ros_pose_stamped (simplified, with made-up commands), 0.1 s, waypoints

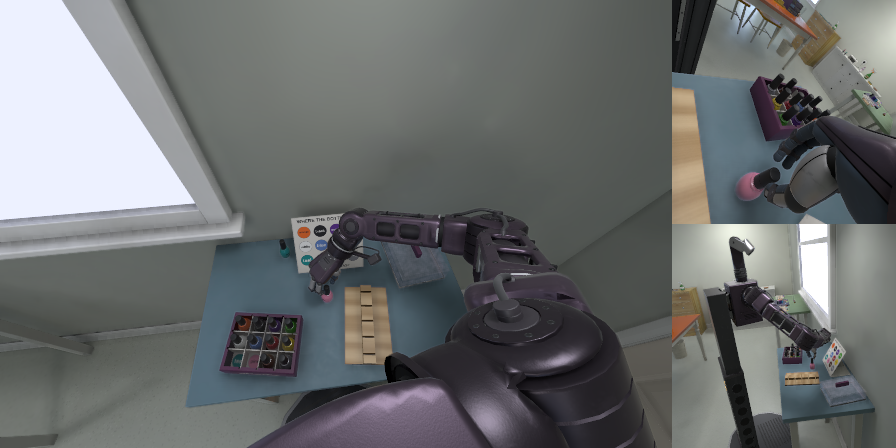R 374 -141 87, 0 0 -100, -18 98 0, 23, tips 12 21 104, 20 57 105, 5 58 105, -8 34 55, -18 33 50. Base. Camera 117 -37 719, 54 -27 -80, -46 -89 0
pose: {position: {x: 0.3735, y: -0.1406, z: 0.0867}, orientation: {x: 0.090, y: -0.996, z: -0.002, w: 0.002}}
gripper: {position: 0.0234}
thumb: {thumb_x: 0.0122, thumb_y: 0.0213, thumb_z: 0.1041}
index: {index_x: 0.0200, index_y: 0.0572, index_z: 0.1051}
middle: {middle_x: 0.0054, middle_y: 0.0575, middle_z: 0.1050}
ring: {ring_x: -0.0084, ring_y: 0.0339, ring_z: 0.0553}
little: {little_x: -0.0176, little_y: 0.0329, little_z: 0.0495}
base: {forward: 0.0000, left: 0.0000, turn_left: 0.000}

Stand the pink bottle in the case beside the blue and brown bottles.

pose: {position: {x: 0.3735, y: -0.1406, z: 0.0727}, orientation: {x: 0.090, y: -0.996, z: -0.002, w: 0.001}}
gripper: {position: 0.0179}
thumb: {thumb_x: 0.0127, thumb_y: 0.0249, thumb_z: 0.1041}
index: {index_x: 0.0200, index_y: 0.0557, index_z: 0.1051}
middle: {middle_x: 0.0054, middle_y: 0.0550, middle_z: 0.1050}
ring: {ring_x: -0.0086, ring_y: 0.0336, ring_z: 0.0551}
little: {little_x: -0.0182, little_y: 0.0331, little_z: 0.0492}
base: {forward: 0.0002, left: -0.0005, turn_left: 0.000}
